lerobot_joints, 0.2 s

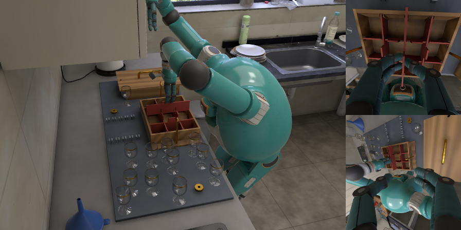R joints 132 91 -45 91 -39 114 -23, 353 -260 372, 5 51 -86, -7 -86 -51, 48, tips 0 -33 145, 12 32 147, -12 32 147. L joints 149 48 -85 113 -55 86 3, 343 6 141, 2 6 -100, 0 -100 -6, 0, tips 0 9 145, 12 -8 146, -12 -7 146. Torso joints 399. Base. Camera 606 1088 828, -21 -80 -57, -97 24 2
{"right_j1.pos": 132.4, "right_j2.pos": 91.3, "right_j3.pos": -45.4, "right_j4.pos": 90.6, "right_j5.pos": -38.9, "right_j6.pos": 114.1, "right_j7.pos": -22.8, "right_grip.pos": 38, "right_thumb_x.pos": 0.0, "right_thumb_y.pos": -33.1, "right_thumb_z.pos": 145.4, "right_index_x.pos": 11.5, "right_index_y.pos": 32.1, "right_index_z.pos": 146.5, "right_middle_x.pos": -11.5, "right_middle_y.pos": 31.8, "right_middle_z.pos": 146.7, "left_j1.pos": 148.7, "left_j2.pos": 47.7, "left_j3.pos": -85.3, "left_j4.pos": 112.7, "left_j5.pos": -54.7, "left_j6.pos": 85.8, "left_j7.pos": 3.5, "left_grip.pos": 0, "left_thumb_x.pos": 0.0, "left_thumb_y.pos": 8.6, "left_thumb_z.pos": 144.6, "left_index_x.pos": 11.5, "left_index_y.pos": -7.5, "left_index_z.pos": 146.2, "left_middle_x.pos": -11.5, "left_middle_y.pos": -7.5, "left_middle_z.pos": 146.0, "t1.pos": 399.0, "forward.pos": 0.0, "left.pos": 0.0, "turn_left.pos": 0.0}

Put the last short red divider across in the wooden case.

{"right_j1.pos": 132.4, "right_j2.pos": 91.3, "right_j3.pos": -45.4, "right_j4.pos": 90.6, "right_j5.pos": -38.9, "right_j6.pos": 114.1, "right_j7.pos": -22.7, "right_grip.pos": 38, "right_thumb_x.pos": 0.0, "right_thumb_y.pos": -33.2, "right_thumb_z.pos": 145.4, "right_index_x.pos": 11.5, "right_index_y.pos": 32.3, "right_index_z.pos": 146.5, "right_middle_x.pos": -11.5, "right_middle_y.pos": 31.9, "right_middle_z.pos": 146.6, "left_j1.pos": 148.3, "left_j2.pos": 47.5, "left_j3.pos": -85.6, "left_j4.pos": 113.4, "left_j5.pos": -55.4, "left_j6.pos": 85.1, "left_j7.pos": 4.0, "left_grip.pos": 0, "left_thumb_x.pos": 0.0, "left_thumb_y.pos": -2.7, "left_thumb_z.pos": 138.7, "left_index_x.pos": 11.5, "left_index_y.pos": 1.5, "left_index_z.pos": 142.1, "left_middle_x.pos": -11.5, "left_middle_y.pos": 0.7, "left_middle_z.pos": 142.1, "t1.pos": 399.0, "forward.pos": 0.1, "left.pos": 0.0, "turn_left.pos": 0.0}
